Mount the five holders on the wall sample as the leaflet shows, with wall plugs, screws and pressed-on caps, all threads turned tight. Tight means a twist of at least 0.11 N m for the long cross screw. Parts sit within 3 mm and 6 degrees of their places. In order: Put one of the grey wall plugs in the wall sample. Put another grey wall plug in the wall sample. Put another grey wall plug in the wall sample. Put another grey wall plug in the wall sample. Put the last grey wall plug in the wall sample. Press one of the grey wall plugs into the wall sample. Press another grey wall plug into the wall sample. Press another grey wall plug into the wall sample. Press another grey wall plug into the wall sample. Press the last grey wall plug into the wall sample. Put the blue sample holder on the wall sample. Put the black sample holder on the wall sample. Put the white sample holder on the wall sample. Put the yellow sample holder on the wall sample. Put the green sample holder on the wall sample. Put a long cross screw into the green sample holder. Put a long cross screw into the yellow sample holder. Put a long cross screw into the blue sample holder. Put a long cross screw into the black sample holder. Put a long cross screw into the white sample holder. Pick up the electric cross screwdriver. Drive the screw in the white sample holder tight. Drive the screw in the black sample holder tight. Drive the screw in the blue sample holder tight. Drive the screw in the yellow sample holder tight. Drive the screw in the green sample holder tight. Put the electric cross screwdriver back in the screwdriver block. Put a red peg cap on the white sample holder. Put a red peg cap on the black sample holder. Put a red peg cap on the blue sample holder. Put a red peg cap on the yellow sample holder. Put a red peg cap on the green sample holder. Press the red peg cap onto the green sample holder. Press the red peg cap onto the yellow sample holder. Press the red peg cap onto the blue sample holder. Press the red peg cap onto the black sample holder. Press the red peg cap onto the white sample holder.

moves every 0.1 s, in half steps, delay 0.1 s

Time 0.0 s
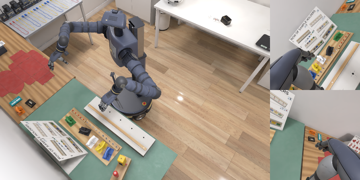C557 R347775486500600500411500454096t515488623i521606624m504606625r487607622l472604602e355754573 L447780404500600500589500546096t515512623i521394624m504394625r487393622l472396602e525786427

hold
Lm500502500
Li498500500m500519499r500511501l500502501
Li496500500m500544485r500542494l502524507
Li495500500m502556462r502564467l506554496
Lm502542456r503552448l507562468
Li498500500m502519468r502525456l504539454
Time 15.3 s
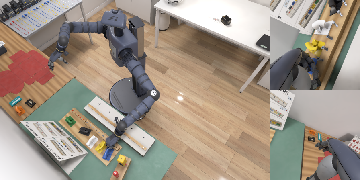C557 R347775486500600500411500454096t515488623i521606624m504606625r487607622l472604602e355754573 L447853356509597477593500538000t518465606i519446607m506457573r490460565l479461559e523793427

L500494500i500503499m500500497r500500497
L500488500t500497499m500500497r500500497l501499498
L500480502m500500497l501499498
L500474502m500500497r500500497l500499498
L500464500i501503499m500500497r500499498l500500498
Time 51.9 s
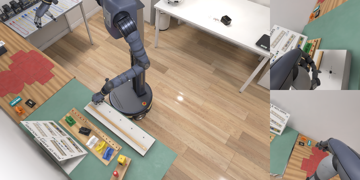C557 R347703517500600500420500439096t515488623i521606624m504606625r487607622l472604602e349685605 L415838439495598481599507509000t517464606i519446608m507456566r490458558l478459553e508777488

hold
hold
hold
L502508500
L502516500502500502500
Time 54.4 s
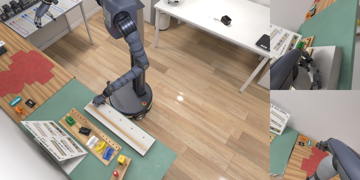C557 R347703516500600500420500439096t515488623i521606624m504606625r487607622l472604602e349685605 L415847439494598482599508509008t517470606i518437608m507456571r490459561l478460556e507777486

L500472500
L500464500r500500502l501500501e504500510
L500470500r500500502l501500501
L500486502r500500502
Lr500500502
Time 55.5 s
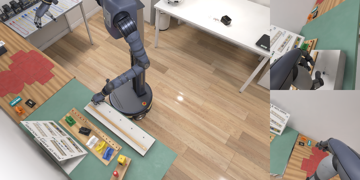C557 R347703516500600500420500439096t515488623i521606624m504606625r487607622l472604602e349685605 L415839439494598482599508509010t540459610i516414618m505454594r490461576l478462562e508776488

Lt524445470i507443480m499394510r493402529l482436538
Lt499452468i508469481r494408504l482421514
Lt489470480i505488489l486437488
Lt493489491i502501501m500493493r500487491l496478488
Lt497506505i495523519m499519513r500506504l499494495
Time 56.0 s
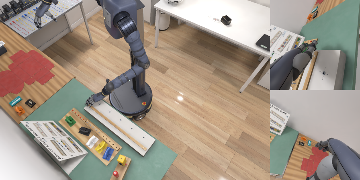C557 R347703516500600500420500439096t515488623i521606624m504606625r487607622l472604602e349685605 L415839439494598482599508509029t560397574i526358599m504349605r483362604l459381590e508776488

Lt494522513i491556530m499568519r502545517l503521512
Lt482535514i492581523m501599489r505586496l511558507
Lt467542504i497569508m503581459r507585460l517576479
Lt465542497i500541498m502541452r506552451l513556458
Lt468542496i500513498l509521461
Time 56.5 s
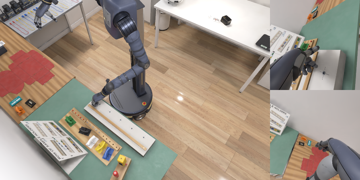C557 R347703516500600500420500439096t515488623i521606624m504606625r487607622l472604602e349685605 L415839439494598482599508509000t554413589i516442627m506454584r490459580l475460578e508776488

Lt471541493i499504499
Lt473540492i499504499m500501497r500500494l501500495
L500500500506492498500t474540491i498505499m500500499
L502502500514480496500t475541490r500499496e488504506
L502506500520472494500t485542485e486504504
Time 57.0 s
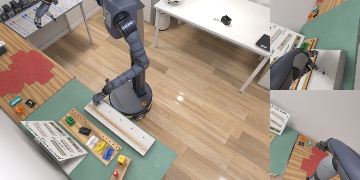C557 R347703516500600500420500439096t515488623i521606624m504606625r487607622l472604602e349685605 L415840439496599487598506517000t536419586i516446626m506457574r490460567l477462560e507777488

L502508500524466495500t490534494i498505498e486506502
L502512498520472496500t495511498e488504498
L502518498508486498500t497505499e494502498
L500524500t499502499i497500499
L500526500t499502499
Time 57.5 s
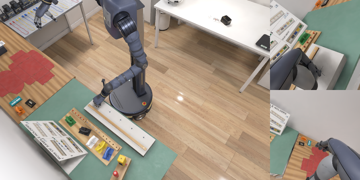C557 R347703516500600500420500439096t515488623i521606624m504606625r487607622l472604602e349685605 L415844440500600499593500536000t527455580i517453624m506456574r490460566l478462560e504778488

L502528502i497497500
R498500498 L506538504i497497500
L508542504
hold
L510528506i496493502
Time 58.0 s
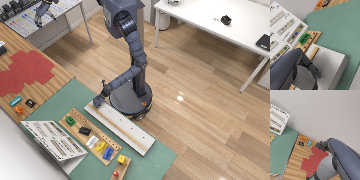C557 R348703517500600500420500439096t515488623i521606624m504606625r487607622l472604602e349685605 L414844439498600498593503536000t527458581i518459622m506456574r490460566l478462560e503778487

L512508506i496491503
L510492504i496491503
L504480502i496492502
L500476502t499500499i497495501
Lt498500500i498501500
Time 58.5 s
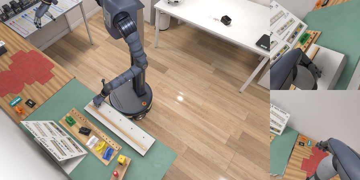C557 R347703516500600500420501439096t515488623i521606624m504606625r487607622l472604602e349685604 L416841440500600499594500535000t526457580i517450625m506456574r490460566l478462560e505778488

Li499502499
L500500500t498500500
Lt497499500
L504492494i499501500
L512478490i500502500
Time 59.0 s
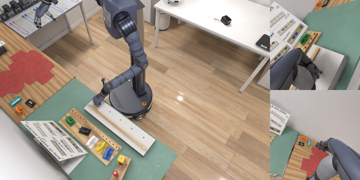C557 R347703516500600500420500439096t515488623i521606624m504606625r487607622l472604602e349685605 L416840439500600499594500535000t522456580i517452625m506456574r490460566l478462560e505777488

L533474475i500501500
L561482452t499500500
L578494436e553470459
L582506430i500499500e551468459
L567516442e537474465
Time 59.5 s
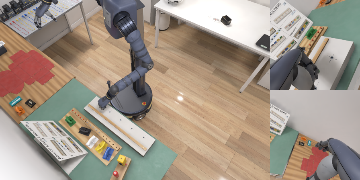C557 R347703516500600500420500439096t515488623i521606624m504606625r487607622l472604602e349685605 L432837426500600499594500535000t521456580i517453624m506456574r490460566l478462560e517771479

L541526465
L518530486
L506528498i500498501
L500526500500500500500
L500526500
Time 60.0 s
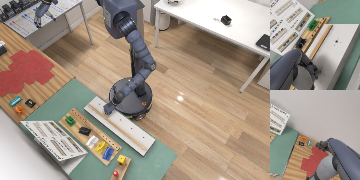C557 R347703516500600500420500439096t515488623i521606624m504606625r487607622l472604602e349685605 L438844421500600499594500535000t521456580i518454624m506456574r490460566l478462560e519770476

L502528500
L506538502
L508540504i499494502
L510538506i498493503
L512528506
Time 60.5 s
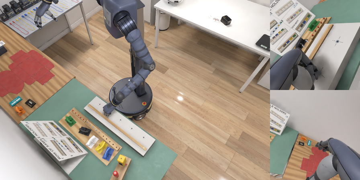C557 R347703518500600500420500439096t515488623i521606624m504606625r487607622l472604602e349685605 L436845421498600498594502535000t521457581i519461621m506456574r490460566l478462560e517770475

L512508506i498490504
L510492504i498490504
L506480502i498489503
L502476500i498491503
L500484502i500499500
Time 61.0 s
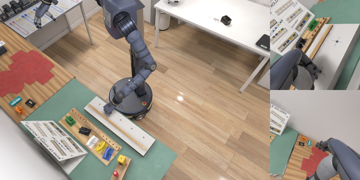C557 R347703516500600500421500439096t515488623i521606624m504606625r487607622l472604602e349685604 L438841421500600500594500535000t521456580i516447626m506456574r490460566l478462560e520769476

Li501504499
Li501504499
L500502500i500503499
Li500503499
hold
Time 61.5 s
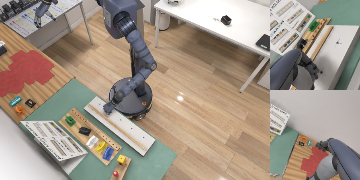C557 R347703516500600500420500439096t515488623i521606624m504606625r487607622l472604602e349685605 L438841421500600500594500535000t521456580i517451625m506456574r490460566l478462560e520769476

Li500501500
hold
hold
L500502500
hold
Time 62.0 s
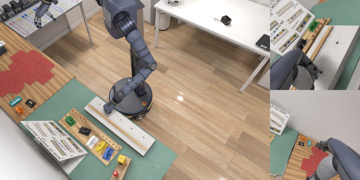C557 R347703516500600500420500439096t515488623i521606624m504606625r487607622l472604602e349685605 L438841422500600500594500535000t521456580i517452625m506456574r490460566l478462560e520769476

L502498500
L508484494
L520474483
L545478463e527476479
L569488444e533466471
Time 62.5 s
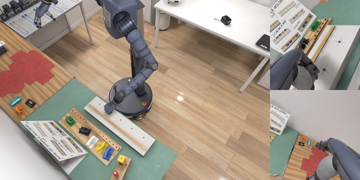C557 R347703516500600500420500439096t515488623i521606624m504606625r487607622l472604602e349684605 L445837416500600500594500535000t521456580i517452625m506456574r490460566l478462560e524766473

L582500432e531464465
L578510434e521472467
L555520455
L529528477
L510528490
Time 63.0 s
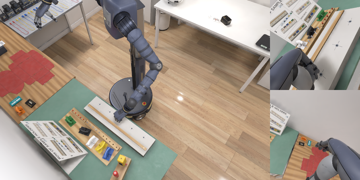C557 R347703516500600500420500439096t515488623i521606624m504606625r487607622l472604602e349685605 L460841404500600500594501535000t521456580i517452625m506456574r490460566l478462560e528760467

L502526500
L500526502
L500528500
L504536502
L508544504
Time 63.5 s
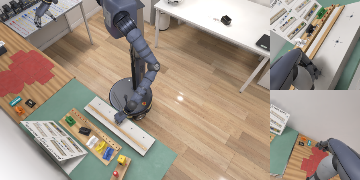C557 R347703518500600500420500439096t515488623i521606624m504606625r487607622l472604602e349684605 L459844403498600498593502535000t521456580i518458622m506456574r490460566l478462560e524762466

L512544506
L514538508i498490504
L514520508i498489504
L514502508i498488504
L510488506
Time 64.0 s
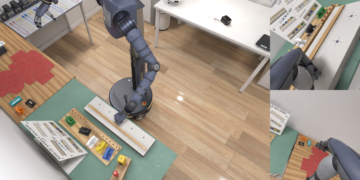C557 R347703517500600500420500439096t515488623i521606624m504606625r487607622l472604602e349685605 L460844403500600500594501535000t521456580i517454624m506456574r490460566l478462560e526762466

L502478502i499492502
L498480502i499496501
Li500499500
L500498502i500501500
Li500499500
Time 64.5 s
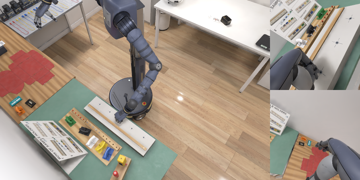C557 R347703517500600500420500439096t515488623i521606624m504606625r487607622l472604602e349684604 L460841404500600499594500535000t521456580i517453624m506456574r490460566l478462560e528760466

Li500499500
hold
L500500500
L500498500
hold
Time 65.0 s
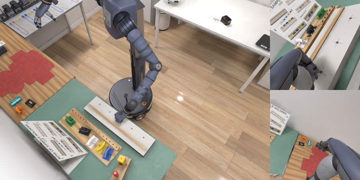C557 R347703516500600500420500439096t515488623i521606624m504606625r487607622l472604602e349685605 L460841403500600500594500535000t521456580i517452624m506456574r490460566l478462560e528760466

hold
hold
L508486492
L520474483
L547476463
L569486444
